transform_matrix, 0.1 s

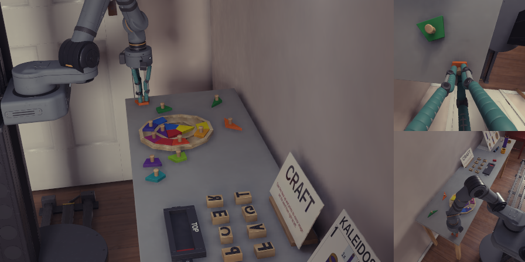R 412 212 22, 0 0 -100, -64 -77 0, 14. Base. Camera 357 -1818 872, 11 89 -44, 99 -15 -4
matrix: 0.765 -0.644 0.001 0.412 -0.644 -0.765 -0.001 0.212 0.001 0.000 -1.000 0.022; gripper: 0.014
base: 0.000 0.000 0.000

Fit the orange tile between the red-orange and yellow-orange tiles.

matrix: 0.712 -0.702 0.001 0.412 -0.702 -0.712 -0.001 0.211 0.001 0.000 -1.000 0.037; gripper: 0.000
